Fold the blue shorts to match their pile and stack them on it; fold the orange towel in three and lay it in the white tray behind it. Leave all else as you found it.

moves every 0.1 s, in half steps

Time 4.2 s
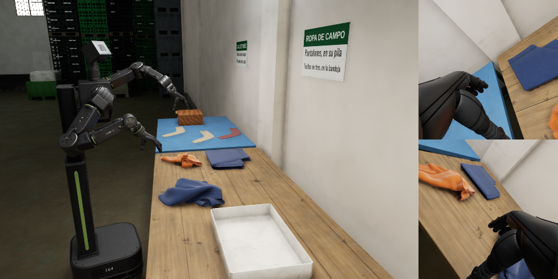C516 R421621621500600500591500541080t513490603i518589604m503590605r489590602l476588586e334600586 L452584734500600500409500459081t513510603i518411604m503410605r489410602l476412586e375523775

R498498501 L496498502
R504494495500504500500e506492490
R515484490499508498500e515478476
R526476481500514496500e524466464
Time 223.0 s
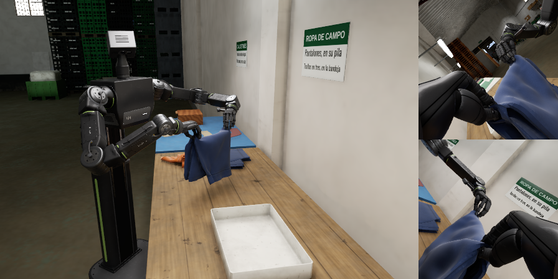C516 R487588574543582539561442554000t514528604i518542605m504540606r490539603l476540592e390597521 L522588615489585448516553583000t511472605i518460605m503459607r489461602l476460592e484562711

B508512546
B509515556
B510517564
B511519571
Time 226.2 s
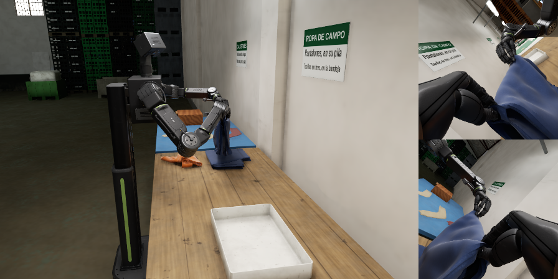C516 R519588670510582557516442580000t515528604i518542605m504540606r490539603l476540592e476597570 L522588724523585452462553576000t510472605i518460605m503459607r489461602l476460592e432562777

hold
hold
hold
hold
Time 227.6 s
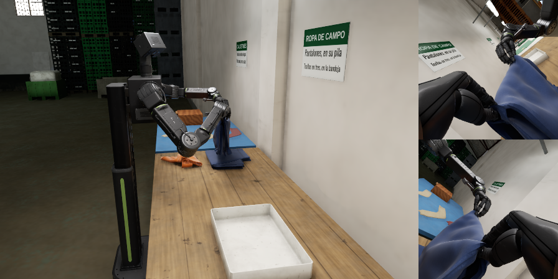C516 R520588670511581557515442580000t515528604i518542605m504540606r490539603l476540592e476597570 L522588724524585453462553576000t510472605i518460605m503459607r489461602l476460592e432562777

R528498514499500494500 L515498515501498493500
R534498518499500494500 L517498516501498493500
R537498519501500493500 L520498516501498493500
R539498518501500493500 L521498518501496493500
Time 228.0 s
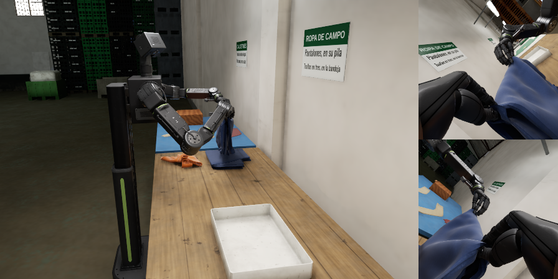C516 R526588674514581557513442580000t515528604i518542605m504540606r490539603l476540592e480596574 L526588728528584453464555575000t510472605i518460605m503459607r489461602l476460592e434563776

R540498520500502491500 L524498519502496490500
R542498519500502491500 L524498519502496490500
R543498520502500490500 L526500520502498490500
R544500519502500490500 L526500520502498490500
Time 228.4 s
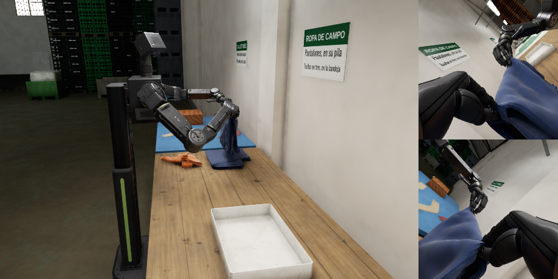C516 R534588678518580557510441580000t515528604i518542605m504540606r490539603l476540592e483595579 L530588731533582454465556575000t510472605i518460605m503459607r489461602l476460592e436564775

R544500522501500488500 L529500521501496488500
R545500521499502489500 L531500520501496488500
R545500521499502489500 L531500520501496488500
R546500518501502488500 L531500520502496490500
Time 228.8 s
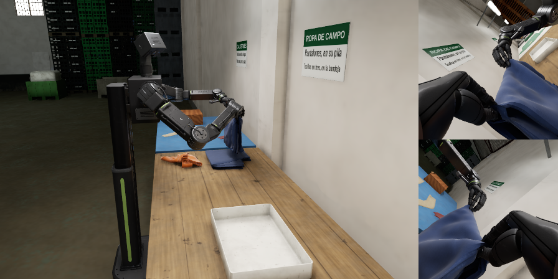C516 R543589682522579557507441580000t515528604i518542605m504540606r490539603l476540592e487593585 L536589735539580454468558575000t510472605i518460605m503459607r489461602l476460592e440566773

R544500519501500488500 L533500519502496490500
R543498518501500488500 L533500519502496490500
R543500518501500488500 L534500516501496488500
R542500516502502490500 L534502516502496487500e532504483
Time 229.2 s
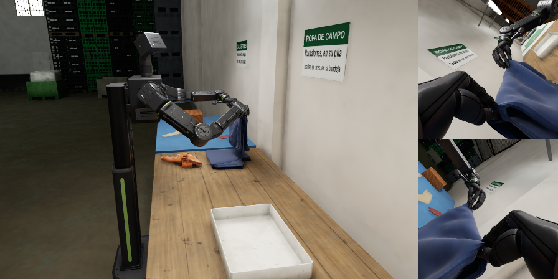C516 R551589686527577557503440580000t516528604i518542605m504540606r490539603l476540592e490591591 L543589739545578455470560574000t510472605i518460605m503459607r489461602l476460592e444568771

R542502516501502488500 L534502516502496487500e535502481
R541504517501502488500 L535504515502496487500
R542510516500500487500 L538510516502498487500
R542518516501500486500 L542520516503498485500
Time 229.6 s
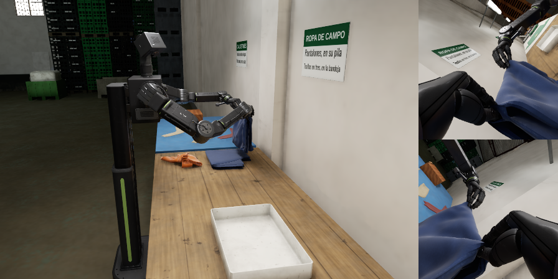C516 R559591689533575557499440580000t516528604i518542605m504540606r490539603l476540592e492589598 L550591742551575457473561574000t510472605i518460605m503459607r489461602l476460592e450569767

R539526513503502485500 L540528515503498485500
R532532510503502485500 L535532511503498485500
R521536505502500487500 L522534507502500487500
R510534502501498488500 L509534500503500489500
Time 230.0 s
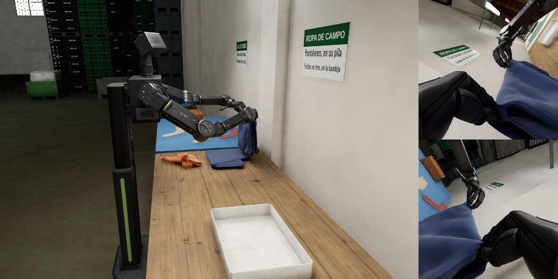C516 R565597691538571559494439579000t516528604i518542606m504540606r490539603l476540592e492589604 L556597745557570458478563575000t510472605i518460605m503459607r489461602l476460592e457571761

R502534499500498491500 L499536498502500492500
R496534497499498494500 L496534497503500494500
R494536497499498494500 L494534497504502495500
R494534497499496494500 L493532495503502496500
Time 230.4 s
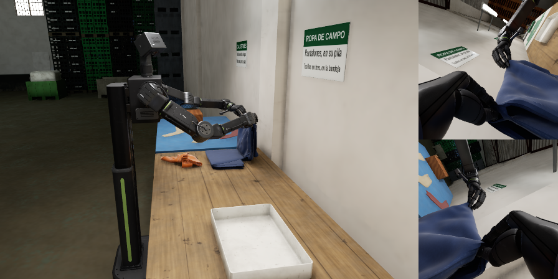C516 R565603691540570559490439579000t516528604i518542606m504540606r490539603l476540592e490591606 L556603745559569458481562576000t510472605i518460605m503459607r489461602l476460592e459574758

R494522497 L493522495
hold
R496500497500500500500 L496500497
hold
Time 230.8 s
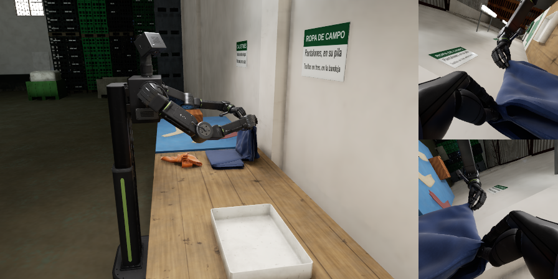C516 R565605691541570559488440579000t516528604i518542606m504540606r490539603l476540592e489592607 L556605745559569458482562576000t510472605i518460605m503459607r489461602l476460592e459575757

hold
hold
hold
hold
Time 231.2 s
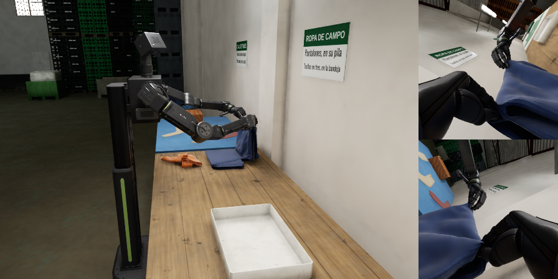C516 R565605691541570559488440579000t516528604i518542606m504540606r490539603l476540592e490592607 L556605745559569458482562576000t510472605i518460605m503459607r489461602l476460592e460575757

L495494496
hold
hold
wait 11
R493506495 L491504496502502499500
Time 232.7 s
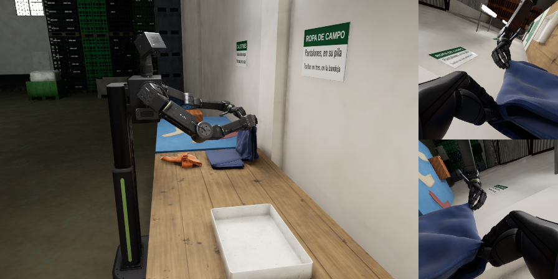C516 R565605691541570559488440579000t516528604i518542606m504540606r490539603l476540592e490592607 L556605745559569458482562576000t510472605i518460605m503459607r489461602l476460592e459575757

R488514495499498498500 L486512496
R483520493499496498500 L482518496504504498500
R481520494498496496500 L479520495503504496500
R477518494498496496500 L476520493503504496500
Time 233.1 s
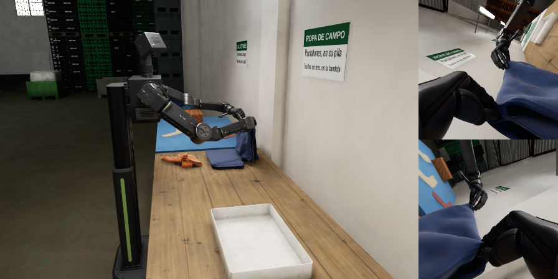C516 R563608691540570559487440579000t516528604i518542606m504540606r490539603l476540592e488594606 L554608745559569458484561577000t510472605i518460605m503459607r489461602l476460592e458576757

R474516494498496496500 L473516492502504499500
R471514493499496498500 L468514492502504499500e476506515
R468510490499496498500 L466510491
R463510490499496498500 L460510489502502499500
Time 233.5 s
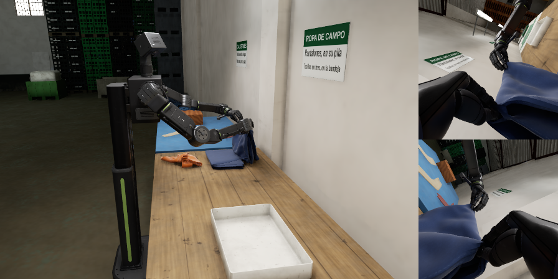C516 R558611690540570560484441579000t516528604i518542606m504540606r490539603l476540592e486597604 L549611744559568457486561578000t510472605i518460605m503459607r489461602l476460592e453578760

R459508488497496499500 L459508488502504499500
R456508490497494499500 L457506487e460520514
R455506488 L456506490502504499500
R455510488499496498500 L456508490
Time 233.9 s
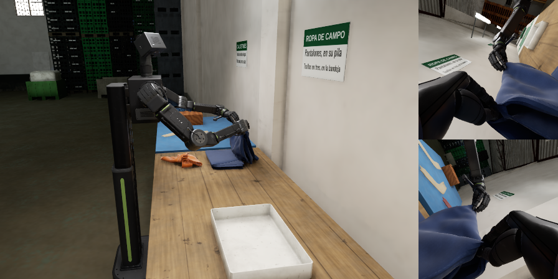C516 R551613689539570560482443580000t516528604i518542606m504540606r490539603l476540592e482601599 L542613742559569457487560579000t510472605i518460605m503459607r489461602l476460592e446581764

R458510489499496498500 L456510490501504497500
R458514489499494498500 L458514489501504497500
R460516489499494498500e484512479 L459516488e468518504
R460520489498494496500e482512480 L460520489504504498500e469518501
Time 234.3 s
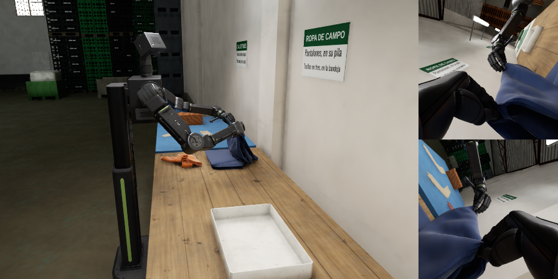C516 R545615687538570560479443580000t516528604i518542606m504540606r490539603l476540592e478604595 L536615740559568457490560580000t510472605i518460605m503459607r489461602l476460592e439583766

R460522489e481512481 L460522489
R460522489499496498500 L460522489504504498500
R460524489499496498500 L461524491502504499500
R461524491499494498500 L461524491502504499500
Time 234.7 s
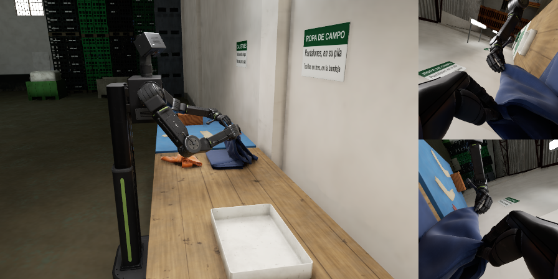C516 R538620686538570560476445580000t516528604i518542606m504540606r490539603l476540592e474606591 L529619739559569457492558581000t510472605i518460605m503459607r489461602l476460592e433585767

R463526490499494498500 L462526493501504497500
R466526491499494498500 L463524490501504497500
R466526491497496499500 L465526489502504499500
R466526491496496497500 L465524489502504499500
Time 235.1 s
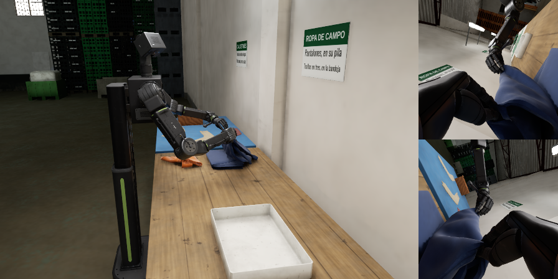C516 R532624685537570561473445579000t516528604i518542606m504540606r490539603l476540592e471608589 L523624738558568456494558581000t510472605i518460605m503459607r489461602l476460592e428587767

R466524491 L468524492502504499500
R468522490499496498500 L468522492
R470522491 L468522492502502499500
R473522492500496500500 L470522491
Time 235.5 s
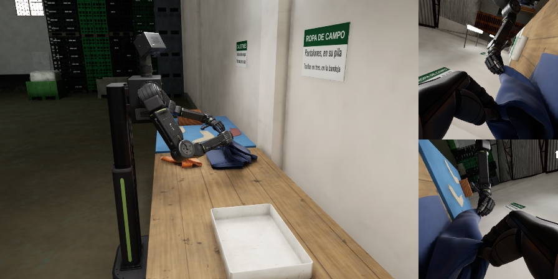C516 R527629683537571561471447580000t516528604i518542606m504540606r490539603l476540592e467610587 L518629737558568455496557582000t510472605i518460605m503459607r489461602l476460592e424588767

R473522492498496501500 L473522492e483514493
R473520492 L474520494501502502500
R476520493 L476520493
R478518493499498498500 L478518493
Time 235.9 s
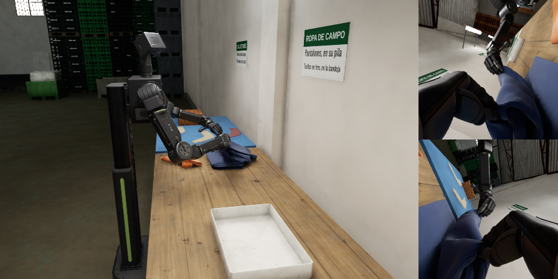C516 R523633682535571561470447579000t516528604i518542606m504540606r490539603l476540592e464612586 L514633736557569455496557582000t510472605i518460605m503459607r489461602l476460592e421590767

R481516494499498498500 L481516494502502499500
R486510494 L486510496
hold
hold
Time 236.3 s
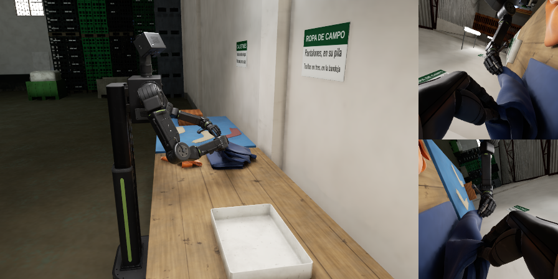C516 R520635682535571561469448579000t516528604i518542606m504540606r490539603l476540592e462612585 L511635735557569455497556583000t510472605i518460605m503459607r489461602l476460592e420590766

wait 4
L499498498
hold
hold
hold
R492502498 L491502496
R485506497 L484506495
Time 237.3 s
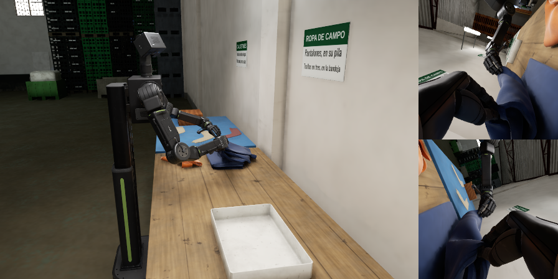C516 R520636682535571561469448579000t516528604i518542606m504540606r490539603l476540592e462612585 L511635735557569455497556583000t510472605i518460605m503459607r489461602l476460592e420590766

R478512493 L479510495
R476514493500498500500 L477512494
R473516492 L474516494
R474518494 L474518494
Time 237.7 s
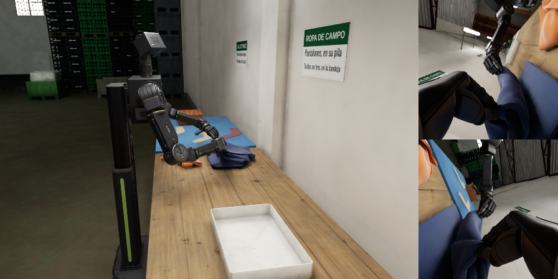C516 R516638681535571561468448579000t516528604i518542606m504540606r490539603l476540592e459613584 L507638735557569455497556583000t510472605i518460605m503459607r489461602l476460592e417591766

R474520494 L472520494500502500500e485514492
R473522492 L472520494e483516489
R473522492498498501500 L471522493
R471522493 L473522492503502501500
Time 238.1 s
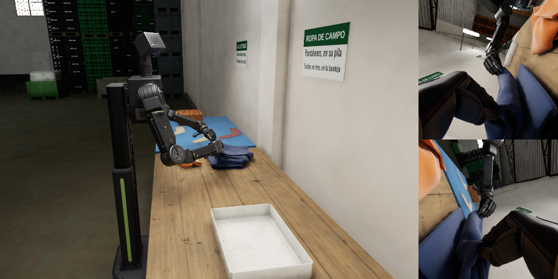C516 R512642680534572561468448579000t516528604i518542606m504539606r490539603l476540592e456615583 L503642734557569455498556583000t510472605i518460605m503459607r489461602l476460592e414593765

R474524494 L473524492
R474524494 L476524493
R476526493499498498500 L477524494
R477524494 L477524494500502500500
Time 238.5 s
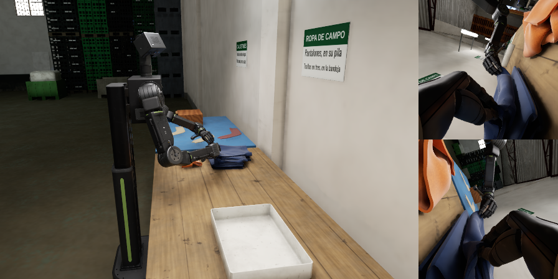C516 R508647679534572561467449579000t516528604i518542606m504539606r490539603l476540592e453616582 L499646733557569455498555583000t510472605i518460605m503459607r489461602l476460592e412594764

R478524493 L478524493
R481522494 L481522494
R483522493498498501500 L484520495503502501500
R486520494 L486518496
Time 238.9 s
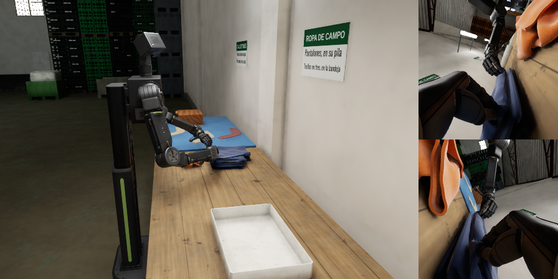C516 R505651679534572560466449579000t516528604i518542606m504539606r490539603l476540592e450616582 L496650732556569455499555583000t510472605i518460605m503459607r489461602l476460592e410596763

L489512497
L494506497
L496502497
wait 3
Rt501531485i497481491m500491495r500501500l500501500 Lt506466483i498516492m502510494r500499500l500499500
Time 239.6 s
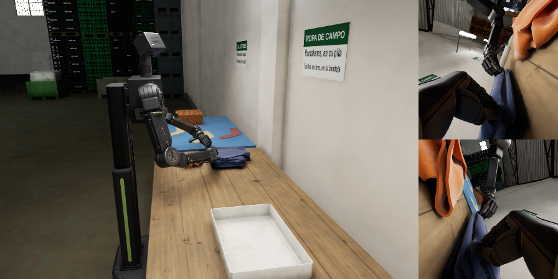C516 R504652679533573560466449579000t516528604i518542606m504539606r490539603l476540592e449617582 L495652732556570455499555584000t510472605i518460605m503459607r489461602l476460592e410596762

Rt499518493i499496498m499502498r499509501l498507501 Lt504480492i500502499m501499498r499491501l498492501
Rt497498499i500512501m499516500r499518501l499520501 Lt503502499i500485502m500488500r499484501l498481501
Rt497487500i500521501m499522500r499522500l500521500 Lt502514500i500478501m501478501r499478500l500476500
Rt497483501i499518500m500518500r500517500 Lt503518500i499481500m501484499r500483499l502482499
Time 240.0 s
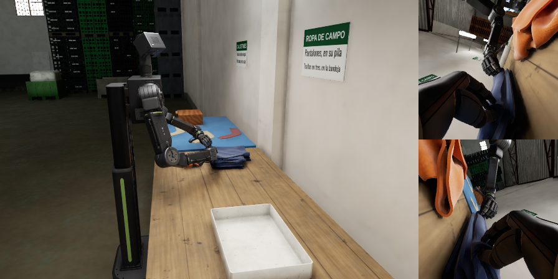C516 R504652679533573560466450579019t513524604i518556607m503556606r489557603l475558593e449617582 L495652732556570455499555584019t511476605i518444607m502444607r488444603l475441593e410596762

Ri500513498m500513499r501509499l501506499 Lt502517499i499486498m501489498r501490499l503492499
Rt499494500i500504498m500505499r501504499l501505499 Lt502511499i500495499m501495499r501495499l501497500
Rt500499500i500501499m500502500 Lt501504499r501498500
Lt500498500i500501500
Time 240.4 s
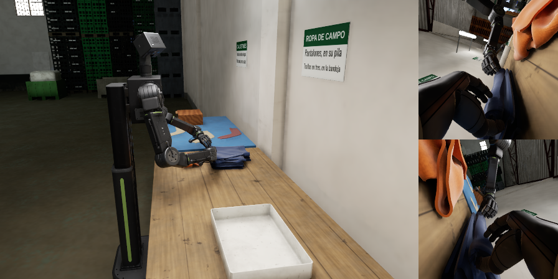C516 R504652679533573560466450579035t512515604i518563605m504564605r490563602l476564592e449617582 L495652732556570455499555584040t513489604i518436605m504437606r489437602l477435592e410596762

Lt499496501i500501500
Lt499496501
L499496498
R498498496
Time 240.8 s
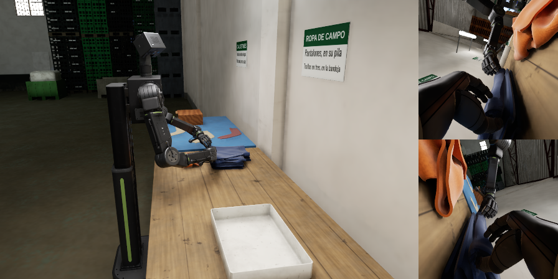C516 R504652679533573560466450579035t512515605i517563605m504564605r490563602l477565592e449616582 L495652732556570455499555584036t513485605i517437605m504437606r489436602l476435592e410596762

R498496496 L498496501
L498496501
R499496494 L496496502
R499496494 L496496502
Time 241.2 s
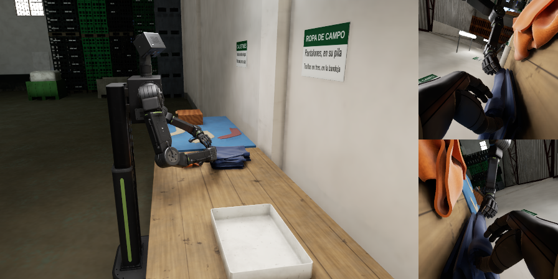C516 R504651678533573560466450579035t512515605i517563605m504564605r490563602l477565592e449616582 L495651733556570455499555584036t513485605i517437605m504437606r489436602l476435592e410596762

R498496492 L496494505
R499496489 L497494506
R500496487 L496494509
R498496483 L495496512
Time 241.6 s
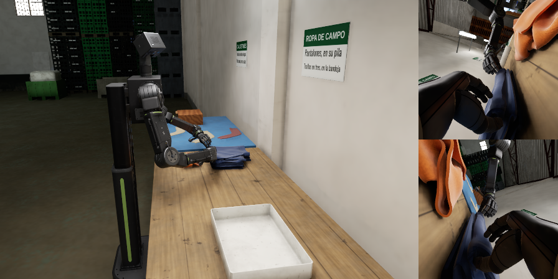C516 R504651677533573560466450580035t512515605i517563605m504564605r490563602l477565592e449616581 L495651734556570455499555584036t513485605i517437605m504437606r489436602l476435592e410595763

R499496480 L494496514
R498496476 L492496518
R499494473 L491494521
R499494469 L489494526
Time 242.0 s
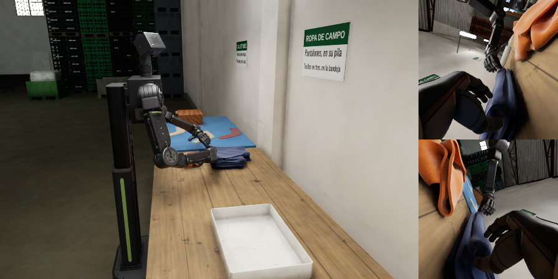C516 R504650673533573560466450579035t512515605i517563605m504564605r490563602l477565592e448616578 L493650738556570455499555584036t513485605i517437605m504437606r489436602l476435592e409595763

R498492467 L490492528
R499490464 L489488531e499486512
R500484462 L487484532e499482514
R500480462 L487478532e497480515
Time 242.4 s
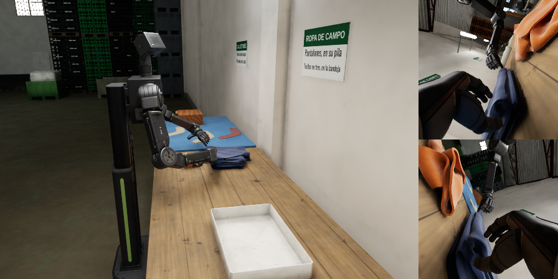C516 R504648667533573560466450580035t512515605i517563605m504564605r490563602l477565592e447614574 L492648743556570455499555584036t513485605i517437605m504436606r489436602l476435592e409593765

R498474462 L487472534e494480514
R498468462 L487466532e491478516
R497460465 L488460529e490474519
R499456469 L491456525e488470520
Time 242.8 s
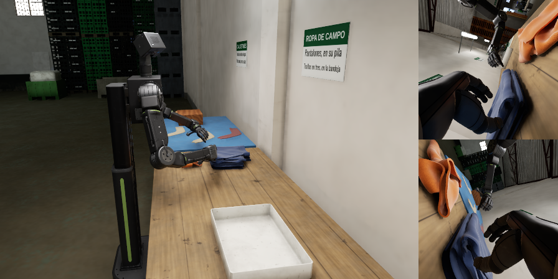C516 R504643661533573560466450580035t512515605i517563605m504564605r490563602l477565592e446612568 L490643749556570455499555584036t513485605i517437605m504436606r489436602l476435592e407589768

R500454475 L492454523e488468520
R500456479 L493456517
R499460485e507482476 L495460512
R496468488e508486480 L495468507
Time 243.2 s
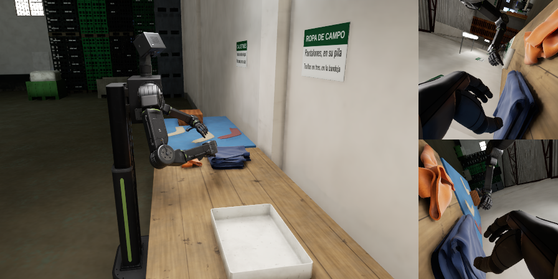C516 R505635658533573560466450580035t512515605i517563605m504564605r490563602l477565592e447609563 L489635752556570455499555584036t513485605i517437605m504436606r489436602l476435592e405583771

Re505492488 L496480502
R498492496
L499496498499500498500
hold
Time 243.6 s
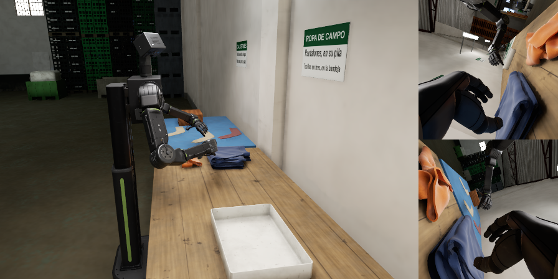C516 R504634657533573560466450579035t512515605i517563605m504564605r490563602l477565592e448608561 L489634753556570455499555584036t513485605i517437605m504436606r489436602l476435592e405582772

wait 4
R499500498
hold
hold
R499498498
R499492498e500492500 L499490498e503492501
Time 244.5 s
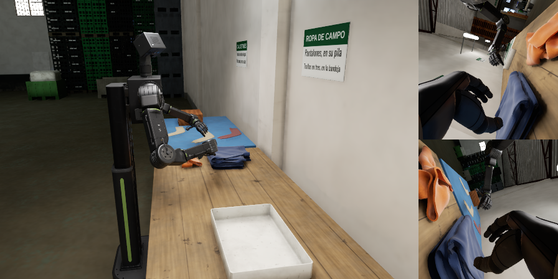C516 R505634657533573560466449579035t512515605i517563605m504564605r490563602l477565592e448608561 L489634753556569455499555584036t513485605i517437605m504436606r489436602l476435592e405582772

R499476498e500478500 L499476498e503476501
R499458498e500460500 L497456499e501460502
R499442498e502448499 L496442497e498446501
R497436499e503442496 L496434497e496440502
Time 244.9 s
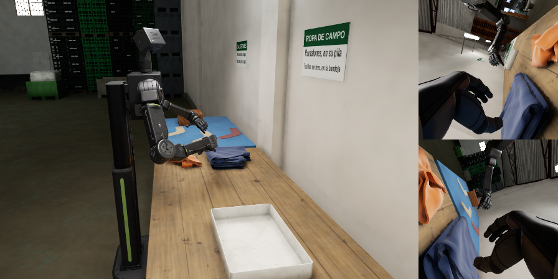C516 R505627657533573560466449579035t512515605i517563605m504564605r490563602l477565592e448602561 L489627753556569455499555584036t513485605i517437605m504436606r489436602l476435592e404576772

R497436499e501444497 L498436496e499442503
R499444498e500446500 L499442498e501446502
R499450498e498448501 L499450498e504450498
R499462498e497452504 L497460499e504458495
